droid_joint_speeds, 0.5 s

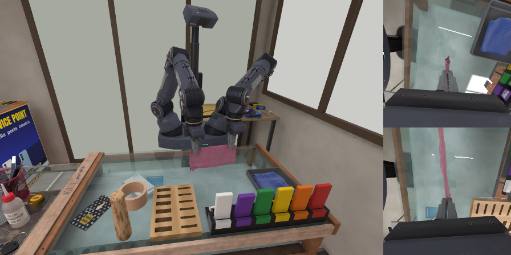R joints -52 46 -46 83 17 68 87, 490 -36 1026, -2 6 -100, 98 20 -1, 2. L joints 7 31 34 96 -37 72 -37, 456 125 1026, 0 0 -100, 98 20 0, 2. Torso joints 532. Base. Camera 1122 -107 1405, -91 8 -40, 8 100 2

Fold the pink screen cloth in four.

[0.16, 0.18, 0.13, -0.45, -0.01, 0.23, -0.19, 0.96, 0.02, -0.03, -0.06, -0.12, 0.06, 0.07, 0.14, 0.96, 0.000, 0.000, 0.000, 0.000]
